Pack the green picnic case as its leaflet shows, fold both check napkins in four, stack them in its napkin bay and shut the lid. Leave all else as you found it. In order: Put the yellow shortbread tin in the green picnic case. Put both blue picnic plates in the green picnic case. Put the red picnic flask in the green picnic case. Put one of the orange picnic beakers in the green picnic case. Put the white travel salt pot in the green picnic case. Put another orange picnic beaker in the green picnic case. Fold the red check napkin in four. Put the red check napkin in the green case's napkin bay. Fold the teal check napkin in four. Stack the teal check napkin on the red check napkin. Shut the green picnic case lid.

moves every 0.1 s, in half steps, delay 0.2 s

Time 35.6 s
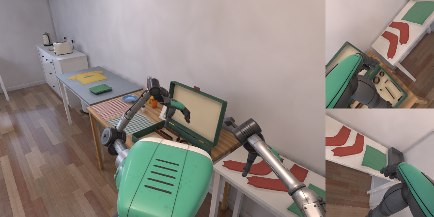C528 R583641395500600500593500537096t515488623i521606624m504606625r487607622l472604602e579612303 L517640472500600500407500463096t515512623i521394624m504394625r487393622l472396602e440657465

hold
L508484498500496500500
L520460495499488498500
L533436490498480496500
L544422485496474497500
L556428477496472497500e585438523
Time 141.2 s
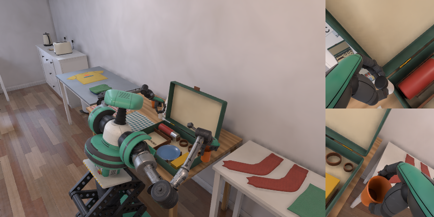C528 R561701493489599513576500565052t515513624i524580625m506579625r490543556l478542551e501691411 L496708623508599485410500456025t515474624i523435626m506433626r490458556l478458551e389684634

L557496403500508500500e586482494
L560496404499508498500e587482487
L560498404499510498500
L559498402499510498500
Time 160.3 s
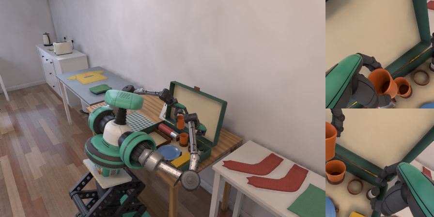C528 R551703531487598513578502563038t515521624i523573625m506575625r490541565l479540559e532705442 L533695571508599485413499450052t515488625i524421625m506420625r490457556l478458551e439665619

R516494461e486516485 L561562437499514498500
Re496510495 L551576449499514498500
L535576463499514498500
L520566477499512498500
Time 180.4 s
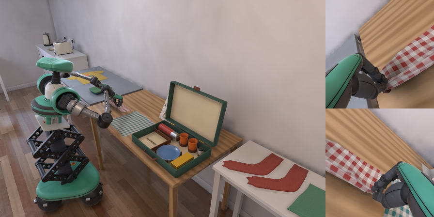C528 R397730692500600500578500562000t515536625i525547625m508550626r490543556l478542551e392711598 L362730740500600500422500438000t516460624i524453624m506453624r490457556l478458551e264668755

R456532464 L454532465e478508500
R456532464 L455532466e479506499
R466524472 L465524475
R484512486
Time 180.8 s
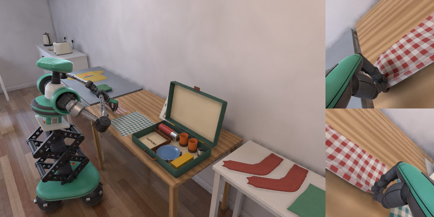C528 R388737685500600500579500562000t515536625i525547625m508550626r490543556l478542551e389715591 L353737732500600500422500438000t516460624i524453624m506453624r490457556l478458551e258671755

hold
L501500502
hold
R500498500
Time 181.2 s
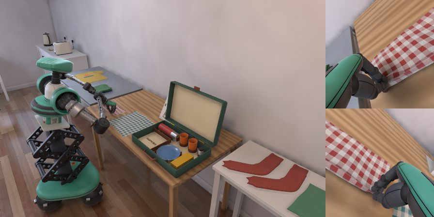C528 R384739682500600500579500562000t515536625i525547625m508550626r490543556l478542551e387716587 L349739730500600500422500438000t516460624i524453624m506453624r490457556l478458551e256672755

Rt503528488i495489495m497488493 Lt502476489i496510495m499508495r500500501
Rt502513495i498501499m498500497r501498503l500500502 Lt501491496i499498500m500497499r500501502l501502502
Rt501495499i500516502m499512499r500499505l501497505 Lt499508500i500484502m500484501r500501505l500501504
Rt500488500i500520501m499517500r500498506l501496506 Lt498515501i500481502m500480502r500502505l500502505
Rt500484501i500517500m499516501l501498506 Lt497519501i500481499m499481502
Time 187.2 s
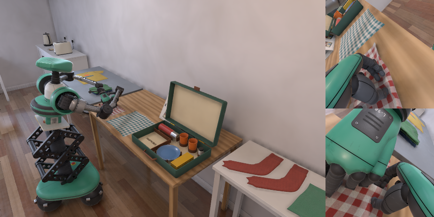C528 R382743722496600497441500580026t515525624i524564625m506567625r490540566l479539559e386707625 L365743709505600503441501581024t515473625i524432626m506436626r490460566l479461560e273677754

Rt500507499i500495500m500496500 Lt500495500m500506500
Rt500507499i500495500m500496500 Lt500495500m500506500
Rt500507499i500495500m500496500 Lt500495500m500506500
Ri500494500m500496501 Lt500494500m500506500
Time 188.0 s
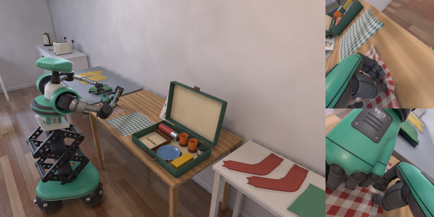C528 R382743723496600497441500580009t515532625i525555627m506557626r490540566l479539559e386707625 L365743709505600503441501580007t515462625i524432626m506449626r490460566l479461560e273677754

Rm500495500 Lt501487495i499507498m499507496r500500499l500500499
Rm500495500 Lt503476490i499513496m498513493r500500497l501500497
Rt500503500m500499500 Lt504469485i498516495m497518490
Rt501514496i498494497m499496497r500500499l500500499 Lr500500497
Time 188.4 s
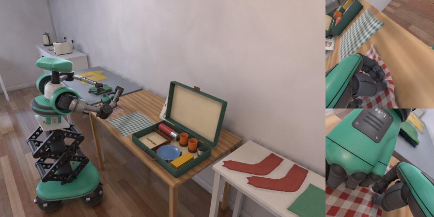C528 R382743723496600497440500580004t515531625i524548625m506551625r490540566l479539559e386707625 L365743709505600503441500581003t515461625i523436625m507449626r490460565l478461559e273676754

Rt502525491i496489495m499491494r500500497l500500498 Lm497517491r500500497l501500498
Rt503532487i495486493m499488493l501500497 Li499505498l501500498
Rr500500497 Lr500500497l500500498
Rr500500497l501501497 Lr500500497l500500498
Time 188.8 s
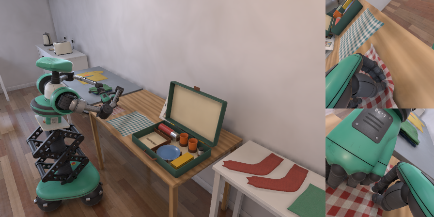C528 R382743723496600497441500580001t515533625i523547624m506550624r490540564l479539558e386707625 L365743709505600503441500581000t515459625i522444623m507449626r490460561l479461556e273676754

Ll500500498
Rr500500497l500500498 Lr500499498l500499498
Rr500501497l500500498 Ll500499498
Rl500500498 Lr499499498
Rr500501498l500501498 Lr499499499l500499499
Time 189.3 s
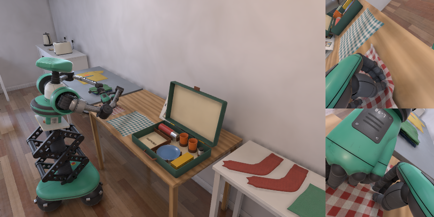C528 R381743722496600497440500580000t514534624i523549625m504550624r490540560l479540554e386707625 L365743709505600503441500581000t515459625i522444623m507449626r491460558l479460553e273676754

Rr500501498
Rl500501499 Lr500498499l500499499
Rr500501499l500501499
Rr499501499
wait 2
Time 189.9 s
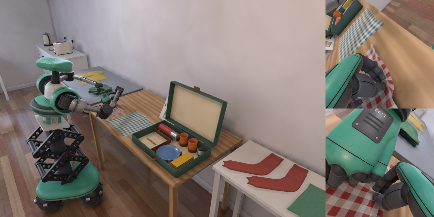C528 R382743722496600497440500580000t514534624i523549625m504550624r490542556l478541551e386707625 L365743709505600503441500581000t515459625i522444623m507449626r490457556l478458551e273676754

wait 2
R504478498 L498478501
R504448498 L498448501
R503420501 L500422500
R500412500 L496416497e496464502
R497410499e516460510 L496414497e496462502
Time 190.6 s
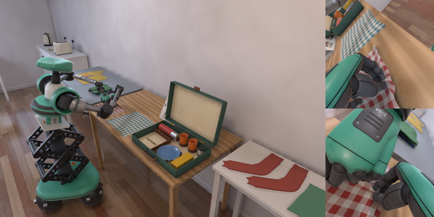C528 R382739722496600497441500580000t514535624i523549625m504550624r490542556l478541551e387706626 L365738710504600503441500580000t516458624i522444623m507449627r490457556l478458551e272675754

R499414498 L498414501e497466499
R500412500 L500414500e499468498
R500414500 L499416498e499468498
R500414496 L501416493
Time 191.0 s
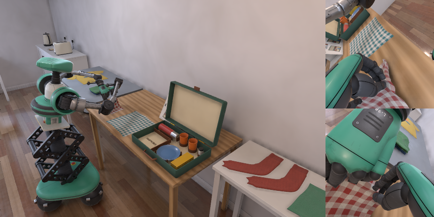C528 R382721722496600497441500580000t514535624i523549625m504550624r490542556l478541551e390698628 L364720710505600503441500580000t516458624i522444623m507449627r490457556l478458551e271668754

R503414488 L504416485
R507424465 L507426463501500502500
R512436443500498500500 L511438441501498502500
R517454421500494500500 L517456421501496502500e543464483
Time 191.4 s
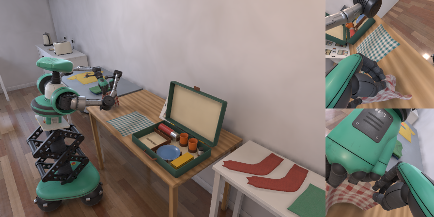C528 R382703721496600497441500580000t514535624i523549625m504550624r490542556l478541551e392690631 L365702708505600503441500580000t516458624i522444623m507449627r490457556l478458551e272661754

R519468411500494500500 L520470413500494500500e544464481
R519480415498494501500 L518482418500494500500e541466480
R515486430 L515486430
R508494458 L508494458
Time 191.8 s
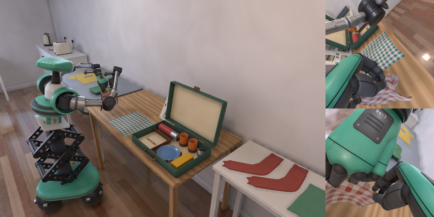C528 R385692707496600498439500579000t515535624i523549625m504550624r490542556l478541551e397689621 L368692693504600504439499579000t516458624i522444623m507449627r490457556l478458551e280654751

hold
hold
hold
hold
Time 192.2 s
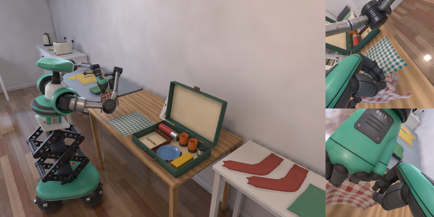C528 R388690697496600497437500578000t515535624i523549625m504550624r490542556l478541551e399690615 L371690684504600504437499578000t516458624i522444623m507449627r490457556l478458551e286650748

L499500498
L499502498
R500500500
hold
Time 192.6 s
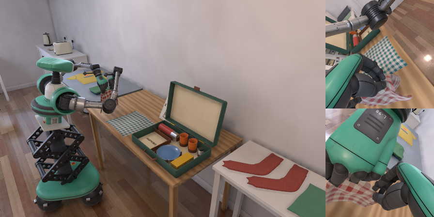C528 R387690697496600496437500578000t515535624i523549625m504550624r490542556l478541551e399690615 L371690684504600504437500578000t516458624i522444623m507449627r490457556l478458551e286651748

hold
L499500498500498500500
hold
hold
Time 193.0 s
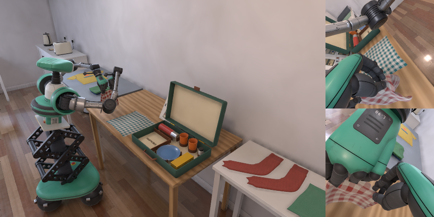C528 R387690697496600496437500578000t515535624i523549625m504550624r490542556l478541551e399690615 L371690684504600504437500578000t516458624i522444623m507449627r490457556l478458551e286651748

hold
hold
hold
hold
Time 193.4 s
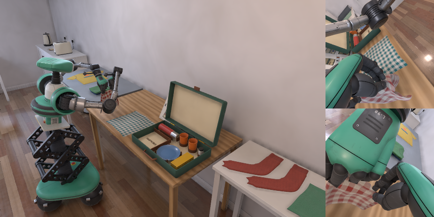C528 R387690697496600496437500578000t515535624i523549625m504550624r490542556l478541551e399690615 L371690684504600504437500577000t516458624i522444623m507449627r490457556l478458551e286650748

hold
hold
hold
hold
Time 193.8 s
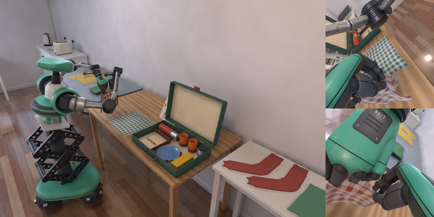C528 R387690697496600496437500578000t515535624i523549625m504550624r490542556l478541551e399690615 L371690684504600504437500577000t516458624i522444623m507449627r490457556l478458551e286650748

hold
hold
hold
hold
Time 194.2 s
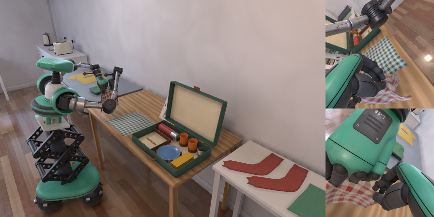C528 R387690697496600496437500578000t515535624i523549625m504550624r490542556l478541551e399690615 L371690684504600504437500577000t516458624i522444623m507449627r490457556l478458551e286650748

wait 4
B500499500
B500495500
B500487500
B501477500
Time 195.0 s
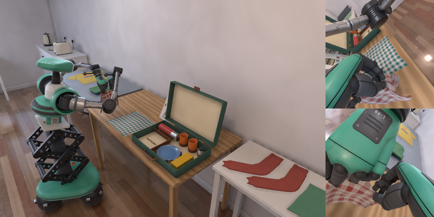C528 R387690697496600496437500578000t515535624i523549625m504550624r490542556l478541551e399690615 L371690684504600504437500577000t516458624i522444623m507449627r490457556l478458551e286650748

B501468500
B502460500
B502453500
B502447501
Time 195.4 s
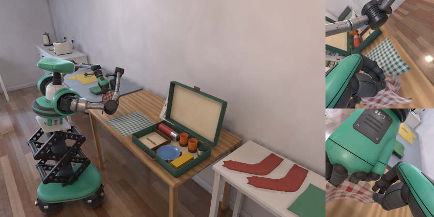C528 R391690693496600496437501578000t515535624i523549625m504550624r490542556l478541551e404690608 L375690679504600503437500577000t516458624i522444623m507449627r490457556l478458551e291651741

B502442501
B502437501
B502434500
B502432500
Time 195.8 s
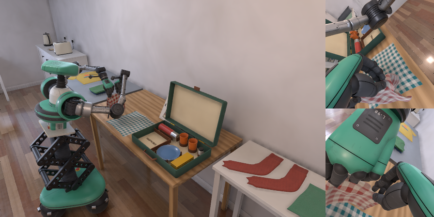C528 R407690675496600496437500578000t515535624i523549625m504550624r490542556l478541551e419690592 L390690661504600503437500577000t516458624i522444623m507449627r490457556l478458551e306651725

B503431500
B503430501
B502432501
B502435500
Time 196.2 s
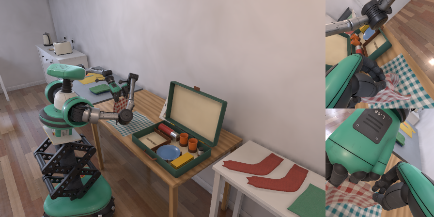C528 R426690653496600496437500578000t515535624i523549625m504550624r490542556l478541551e437690571 L409690640504600504436500577000t516458624i522444623m507449627r490457556l478458551e324651704

B502440500
B502444500
B502450500
B502457500
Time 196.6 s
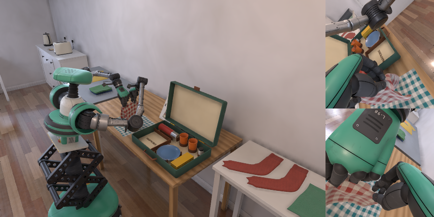C528 R442690635496600497437500578000t515535624i523549625m504550624r490542556l478541551e455690551 L425690621504600504436500577000t516458624i522444623m507449627r490457556l478458551e342650683

B501465500
B500473500
B500482501
B501491500
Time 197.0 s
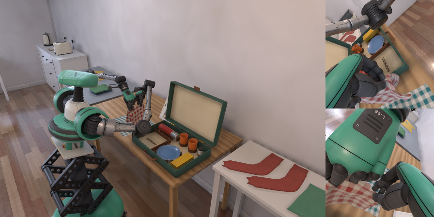C528 R457690619496600497437500578000t515535624i523549625m504550624r490542556l478541551e468690537 L440691605504600504436499577000t516458624i522444623m507449627r490457556l478458551e354650669

hold
hold
hold
hold
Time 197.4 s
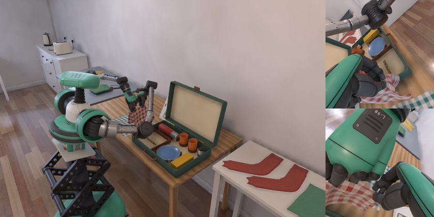C528 R460690615496600497437500578000t515535624i523549625m504550624r490542556l478541551e471690533 L443690602504600504436500577000t516458624i522444623m507449627r490457556l478458551e358650665

hold
hold
hold
hold
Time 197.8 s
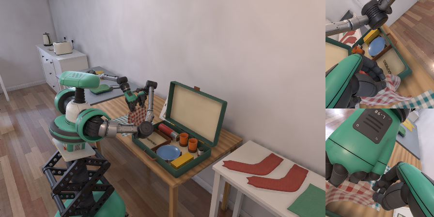C528 R459690615496600496437500578000t515535624i523549625m504550624r490542556l478541551e471690533 L443690602504600504436500577000t516458624i522444623m507449627r490457556l478458551e357650666

hold
hold
hold
hold
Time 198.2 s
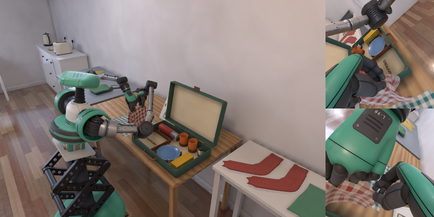C528 R459690615496600496437500578000t515535624i523549625m504550624r490542556l478541551e471690533 L443690602504600504436500577000t516458624i522444623m507449627r490457556l478458551e357650666

hold
hold
hold
hold
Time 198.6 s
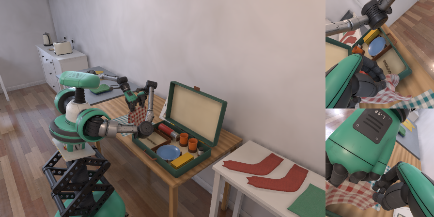C528 R459690615496600496437500578000t515535624i523549625m504550624r490542556l478541551e471690533 L443690602504600504436500577000t516458624i522444623m507449627r490457556l478458551e357650666

hold
hold
hold
hold
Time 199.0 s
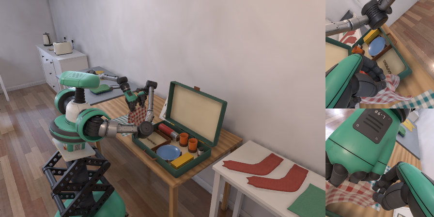C528 R459690615496600496437500578000t515535624i523549625m504550624r490542556l478541551e471690533 L443690602504600504436500577000t516458624i522444623m507449627r490457556l478458551e357650666

hold
hold
hold
R514520482 L514520482
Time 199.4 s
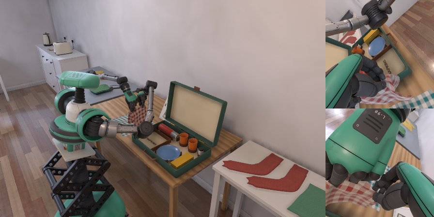C528 R459690615496600496437500578000t515535624i523549625m504550624r490542556l478541551e471690533 L443690602504600504436500577000t516458624i522444623m507449627r490457556l478458551e357650666

R527542464 L527542464
R538556450 L536556451
R542556449 L539556448
R543552446 L541554447e557510470
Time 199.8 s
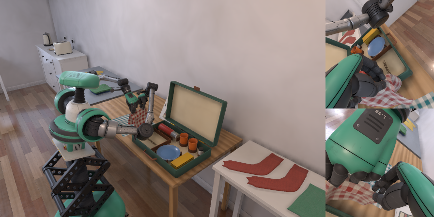C528 R462695612496600496437500578000t515535624i523549625m504550624r490542556l478541551e471693529 L445695599504600504436500577000t516458624i522444623m507449627r490457556l478458551e361652664

R543546446 L543546446e557508466
R543538443 L543538443e557506461
R545534442 L545534442e557508457
R544532445 L546534444e554512456
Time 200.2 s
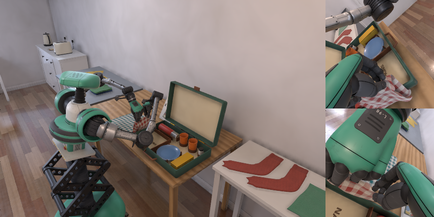C528 R471706601496600497437500578000t515535624i523549625m504550624r490542556l478541551e471698516 L454706588503600504436499577000t516458624i522444623m507449627r490457556l478458551e373654658

R543530448 L544532445499500498500e548514457
R540536449 L540536449e545516456
R539536452 L539538452e541518456
R534542457 L536542456499500498500e539524457
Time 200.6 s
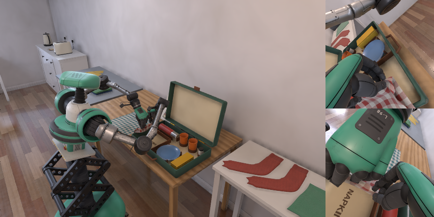C528 R480713589496600497437500578000t515535624i523549625m504550624r490542556l478541551e470700506 L463713576503600504437499577000t516458624i522444623m507449627r490457556l478458551e385656649

R533544462 L532544460
R528546466 L528546466e527544469
R524544471 L525546470e523560473
R519546475 L521546474e517564476
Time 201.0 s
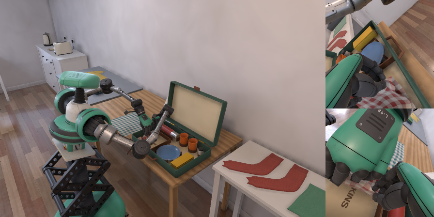C528 R487721581495600497437499578000t515535624i523549625m504550624r490542556l478541551e468701498 L470720568503600504437499577000t516458624i522444623m507449627r490457556l478458551e393661640

R516544479 L518544478e512558479
R514544482 L515544481499500498500e509554478
R513542485t504528488r500501500 L514542482e506550479
R509526491t503520492i498491496m501495496r500500502l500499501 L508526489t501482492i500502500m498509494r500501502l500501501e503532488
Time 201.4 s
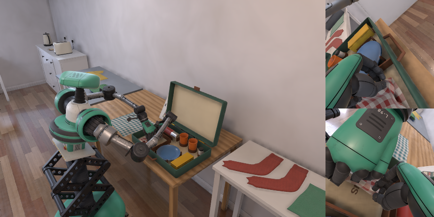C528 R492731575495600497437500578000t515535624i523549625m504550624r490542556l478541551e466703494 L476731562503600504437499577000t516458624i522443623m507449627r490457556l478458551e397673635

Rt501504498i501509502m501508500r500499504l501499503 Lt500501498i501495502m499495498r500501504l501501503
Rt500493500i501516500m502516501r500499506l501498507 Lt499515500i501490502m500484499r500502508l501502507
Rt500490500i500517500m502517501r500499504 Lt498519501i501490502m501484499l500501505
Rt500489501i500514499m501511501
